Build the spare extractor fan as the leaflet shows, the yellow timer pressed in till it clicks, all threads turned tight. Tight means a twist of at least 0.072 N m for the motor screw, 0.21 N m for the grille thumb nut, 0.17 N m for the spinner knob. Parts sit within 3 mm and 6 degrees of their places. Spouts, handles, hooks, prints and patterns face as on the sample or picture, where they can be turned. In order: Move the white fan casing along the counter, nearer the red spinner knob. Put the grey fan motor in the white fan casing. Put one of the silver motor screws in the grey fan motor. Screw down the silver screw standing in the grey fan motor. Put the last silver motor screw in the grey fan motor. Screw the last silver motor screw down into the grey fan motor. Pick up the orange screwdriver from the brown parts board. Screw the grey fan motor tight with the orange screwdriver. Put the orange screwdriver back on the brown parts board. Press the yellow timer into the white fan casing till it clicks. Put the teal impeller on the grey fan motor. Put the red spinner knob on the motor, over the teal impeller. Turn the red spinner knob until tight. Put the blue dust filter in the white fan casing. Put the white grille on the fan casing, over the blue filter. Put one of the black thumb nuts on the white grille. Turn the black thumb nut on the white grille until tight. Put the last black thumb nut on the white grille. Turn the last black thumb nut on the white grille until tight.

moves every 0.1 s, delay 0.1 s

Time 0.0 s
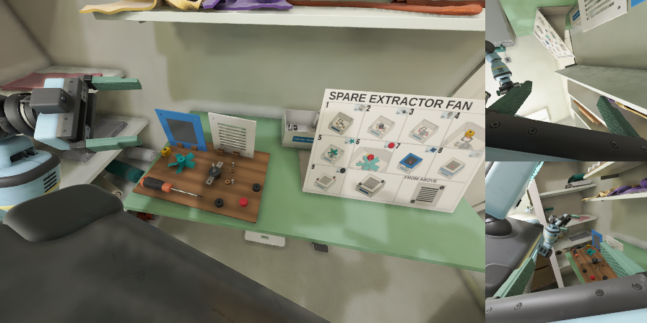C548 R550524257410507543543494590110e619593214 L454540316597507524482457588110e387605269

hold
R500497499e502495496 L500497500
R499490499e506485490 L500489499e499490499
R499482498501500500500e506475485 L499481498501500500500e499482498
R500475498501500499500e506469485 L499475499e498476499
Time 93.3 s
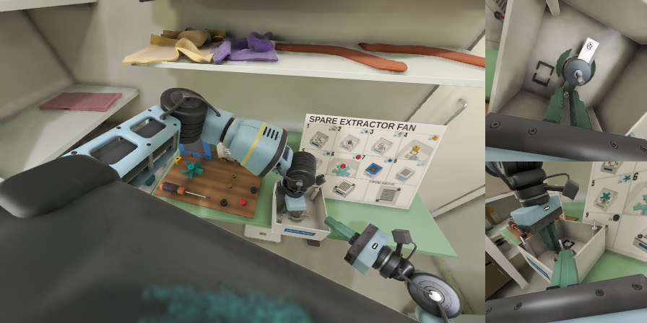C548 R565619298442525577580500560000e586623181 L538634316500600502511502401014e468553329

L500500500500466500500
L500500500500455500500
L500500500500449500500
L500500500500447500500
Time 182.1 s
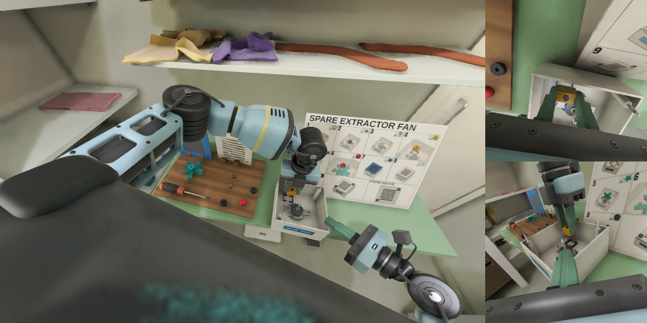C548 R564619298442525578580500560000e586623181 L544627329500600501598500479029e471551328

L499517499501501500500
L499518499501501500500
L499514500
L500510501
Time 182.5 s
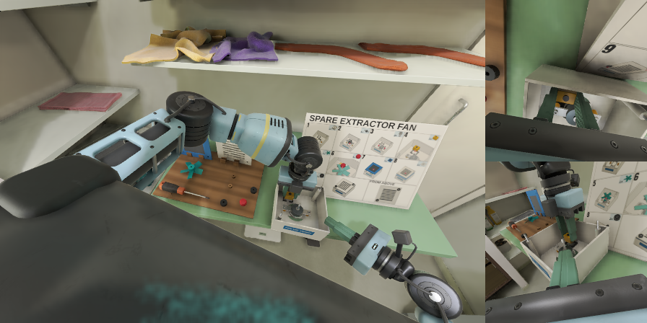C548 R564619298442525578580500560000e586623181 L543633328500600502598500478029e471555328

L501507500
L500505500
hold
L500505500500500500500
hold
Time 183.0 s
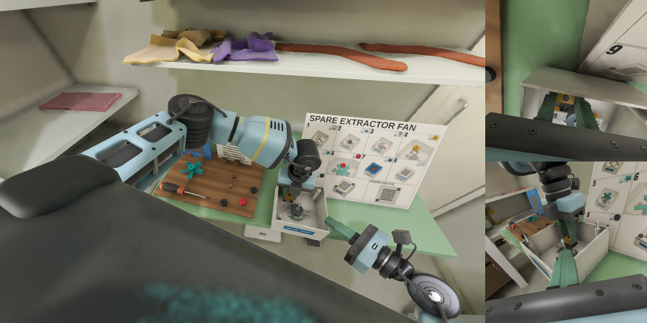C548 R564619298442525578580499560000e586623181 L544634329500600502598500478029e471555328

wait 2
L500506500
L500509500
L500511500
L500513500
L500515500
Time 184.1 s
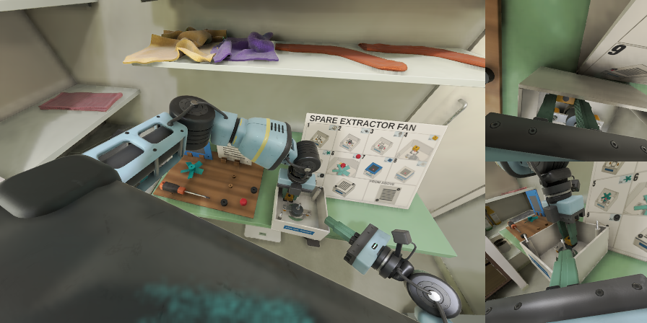C548 R565619298442525578580499560000e586623181 L544635329500600503598500479029e472556328

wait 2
L500513499
L500512499
L500509499
L500506499
L500502499
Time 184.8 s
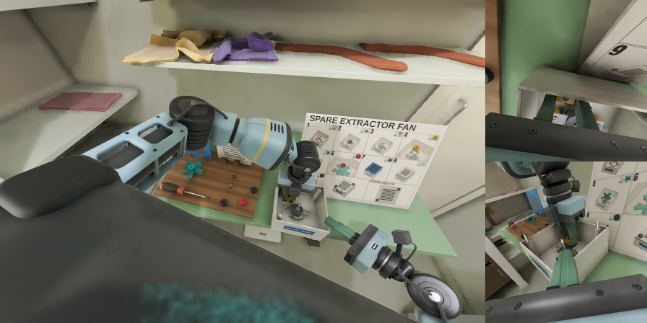C548 R564619298442525578580499560000e586623181 L544635329500600503598500479029e472556328

L500500499
L500498499
L500497500
L501497500
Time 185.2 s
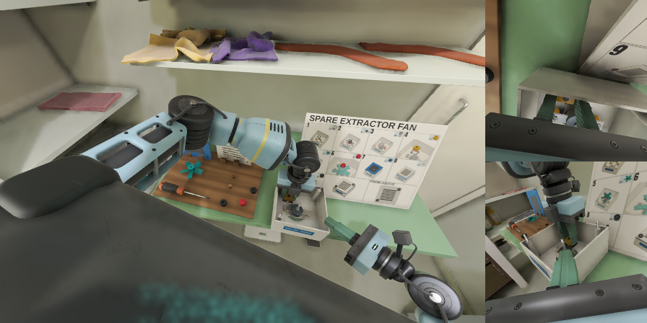C548 R564619297442525578580500560000e586623180 L543635328500600502598501479029e471556328

hold
R501504500
hold
hold
L500501499
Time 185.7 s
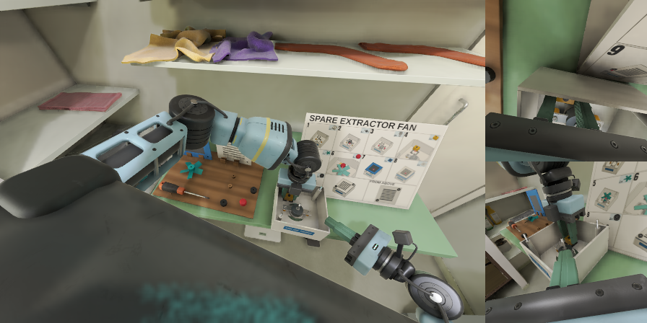C548 R564619297442525577580499560000e586623180 L543635329499600503598501479029e472556328

L500503499499501499510
hold
L500502500500500500500
hold
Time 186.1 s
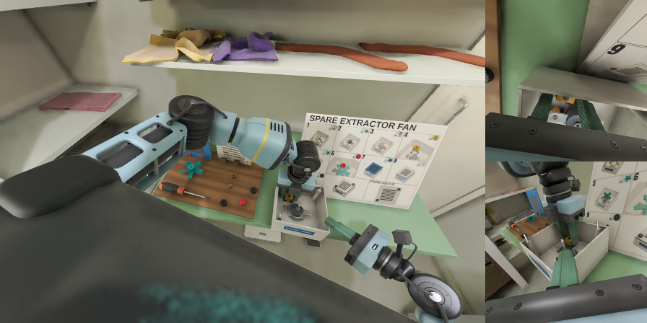C548 R564619298442525578580499560000e586623181 L544635328500600502598500478039e471556328

L500501500
L500495500
L500487501e498489502
L500474501e497482503
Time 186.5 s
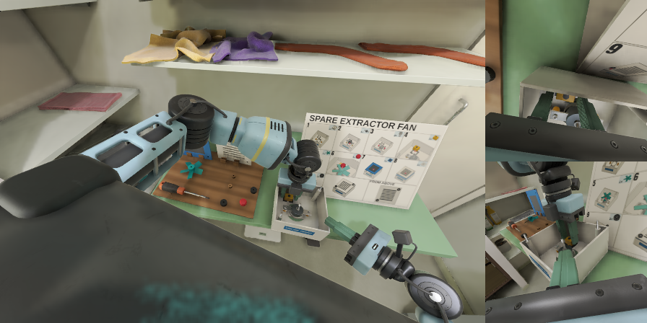C548 R564619298442525578580499560000e586623180 L543632328500600503598500478039e471554328

L498465501500500500505e494478503
L491464504
L482468506502499500500
L468477511503498500500
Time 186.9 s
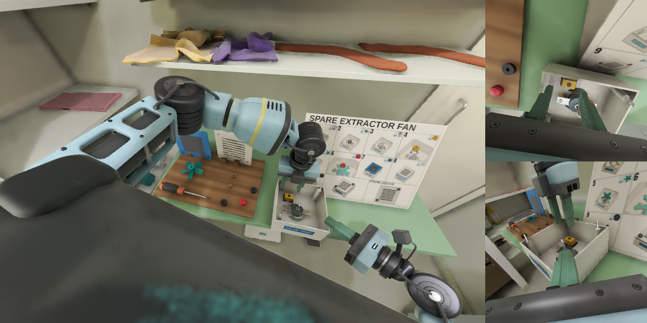C548 R564619298442525578580500560000e586623181 L538616330501600505598500479044e465544330

L457484515504497500500
L450489517505497500500
L449491517506497500500
L449494518505497500500
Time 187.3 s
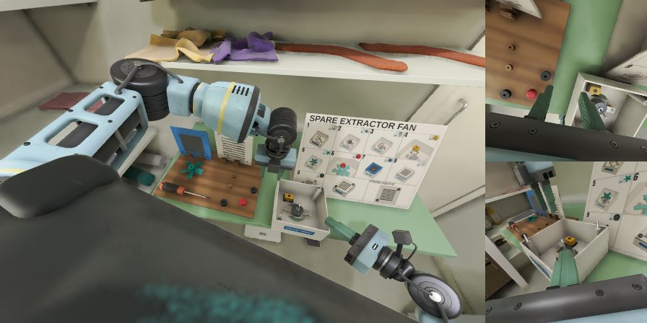C548 R565619298442525578580499560000e586623181 L516611337501599513599501484044e444538333

L449496518505497500500e449492497
L448499518506497500500e449494494
L448501517506497499500e449498490
L449504517505497499500
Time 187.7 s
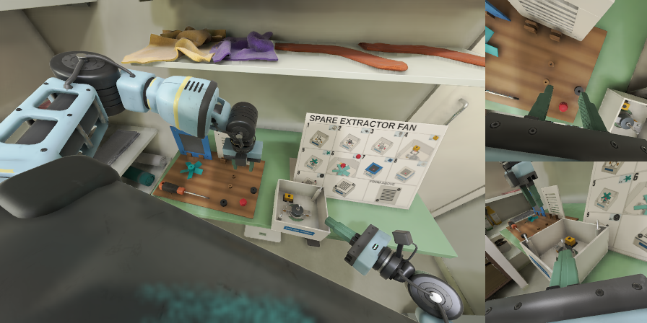C548 R564619297442525578580499560000e586623180 L495610343502598520599501488044e421536330

L449505518505497500500
L449509517505497500500
L449511517506496500500
L449513517506496500500
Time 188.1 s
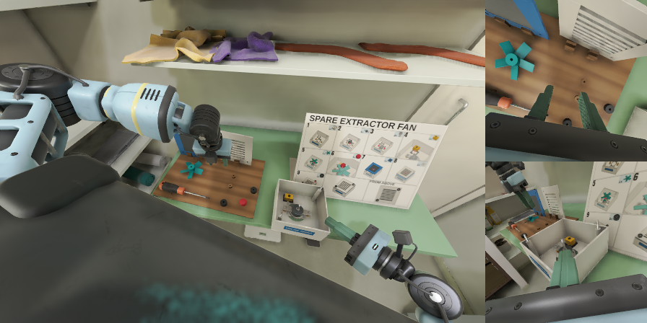C548 R565619298442525578580499560000e586623180 L469614351501596530600501494044e400540322

L450514516505497500500e461509474
L453516516505497500500e465508474
L457516515505497500500e470509475
L467512511503498500500e479507481
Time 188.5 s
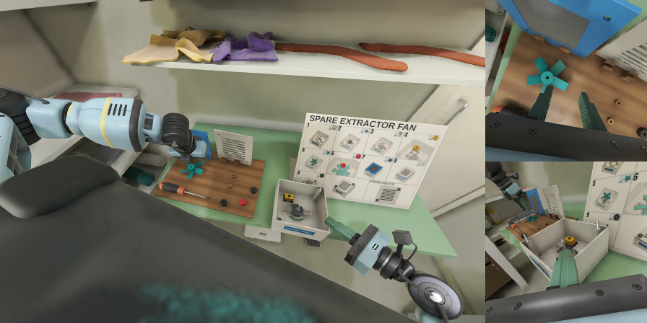C548 R565619298442525578580499560000e586623180 L451621357501593536600500498044e384544310

L479507507502499500500
L491504503
L498501501
hold
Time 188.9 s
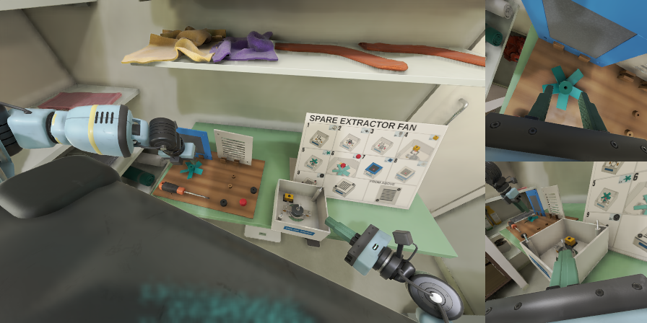C548 R564619297442525578580499560000e586623180 L445622359500593537600500499044e381545306

hold
L501504501
L501509501500499500500
L501514502500498500500
L501517504
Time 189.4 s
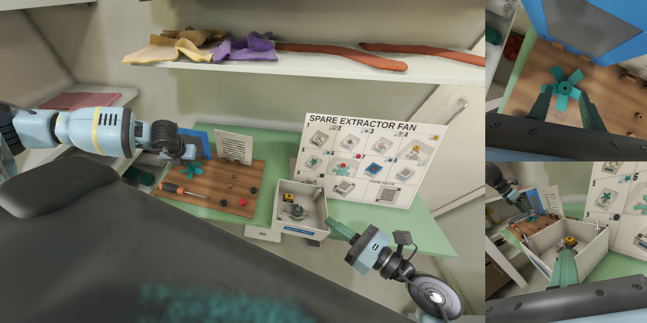C548 R564619297442525578580499560000e586623180 L446626359500593537600500500044e382546308

L500517504500499500500
L501514503
L500510502
L500507502
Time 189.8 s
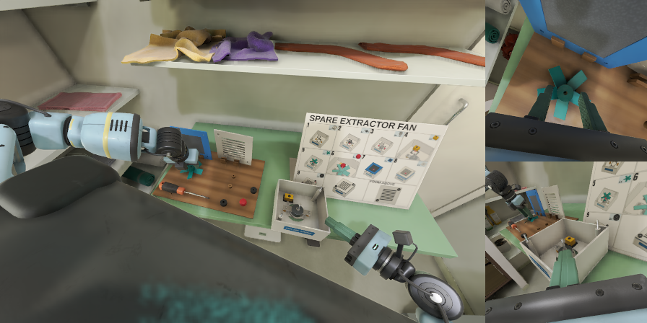C548 R564619297442525578580499560000e586623180 L446632361499593537600500501044e384548310

hold
hold
L501500500500500500460
L501500500500500500460
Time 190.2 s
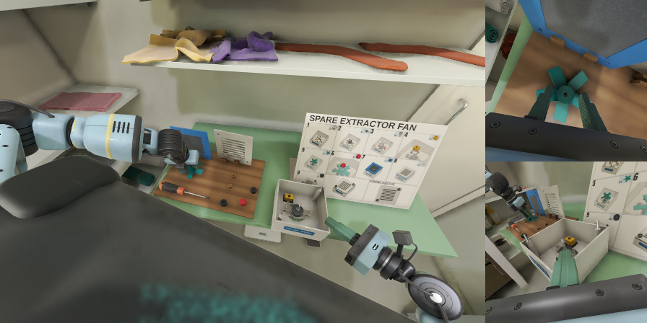C548 R564619297442525578580499560000e586623180 L446633361499593538600500501038e385548310

L500500500500500500462
hold
hold
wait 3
L500495501
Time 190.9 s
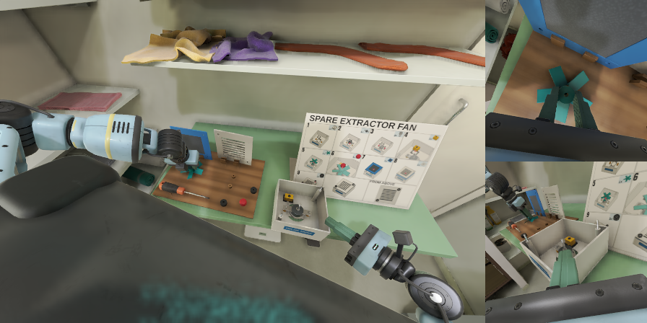C548 R564619297442525578580499560000e586623180 L445633361499593538600500501025e384548310

L501488501
L504479499500501500500
L509473496500503500500
L522474491500507500500e505490504
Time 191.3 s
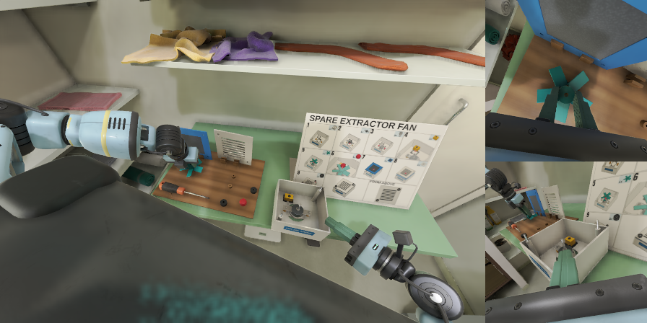C548 R564619297442525578580499560000e586623180 L447626360500593538600500500025e383546309

L535479486500512500500
L543481483500514500500
L545483480499515500500
L547484480500516500500
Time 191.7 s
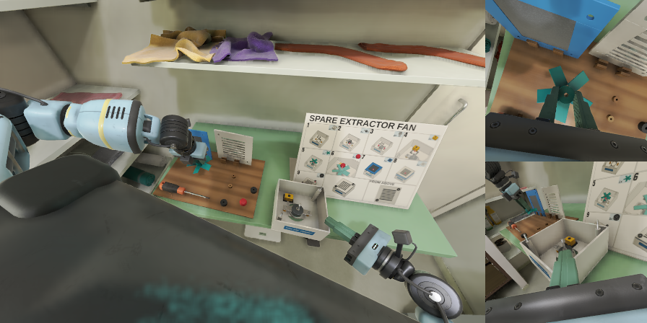C548 R564619298442525578580499560000e586623181 L462616354507593537598500482025e390542315

L548486480500516500500e529488520
L548488479499515500500e533487520
L548490478499515499500e535490518
L548492478500515499500e537492517
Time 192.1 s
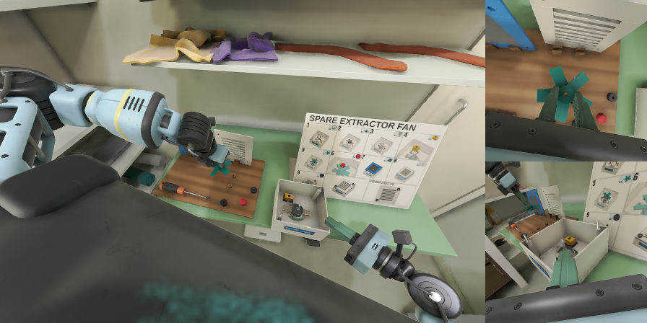C548 R565619298442525578580499560000e586623181 L486610344516593534590500456025e404538324

L548493478500515500500e539493517
L548495478500515500500e541495515
L548497478499516499500e543496511
L549498478499516499500
